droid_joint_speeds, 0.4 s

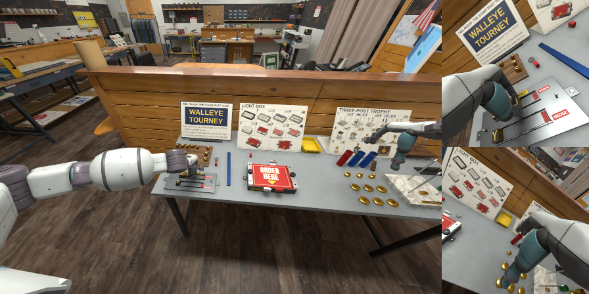R joints 25 73 -1 106 67 -72 17, 620 -559 292, 0 0 -100, 100 0 0, 119, tips 21 -14 152, 30 130 154, 6 130 155. L joints 67 57 -83 117 28 -66 76, 616 220 37, -1 0 -100, -100 -7 1, 8, tips 21 -37 153, 24 -76 155, 9 -55 79. Torso joints 551. Base. Head 7 42. Camera 134 10 688, 74 9 -67, 12 -99 0

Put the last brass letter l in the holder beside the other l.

[0.00, 0.00, 0.00, 0.00, 0.00, 0.00, 0.00, 0.00, 0.000, 0.000, 0.000, 0.000, 0.000, 0.000, 0.000, 0.000, 0.000, 0.00, 0.00, 0.00, 0.00, 0.00, 0.00, 0.00, 0.94, -0.004, 0.040, 0.010, -0.007, -0.037, 0.009, 0.000, 0.000, 0.000, 0.000, 0.000, 0.000, 0.000, 0.00, 0.00]
